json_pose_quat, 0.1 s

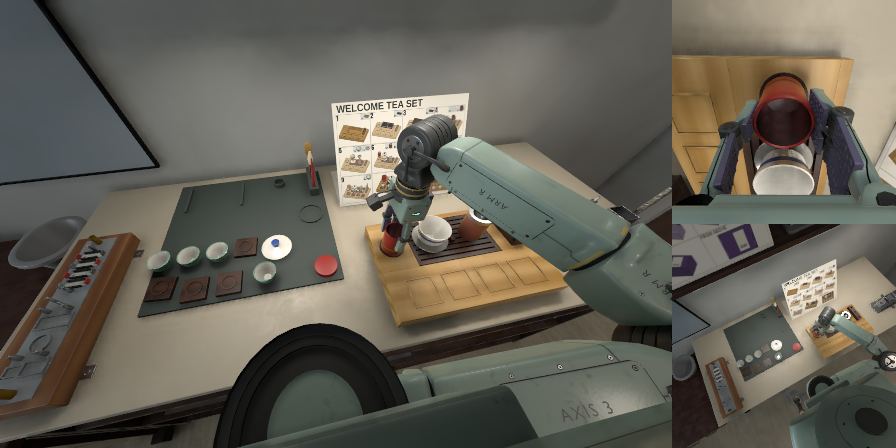R 528 -220 93, 0 0 -100, 100 1 0, 52. Base. Head -11 50. Camera 232 -15 529, 63 -12 -77, -19 -98 0
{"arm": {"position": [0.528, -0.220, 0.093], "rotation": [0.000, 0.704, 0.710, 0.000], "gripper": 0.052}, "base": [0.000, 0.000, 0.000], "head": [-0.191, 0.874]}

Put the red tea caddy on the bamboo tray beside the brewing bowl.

{"arm": {"gripper": 0.062}}
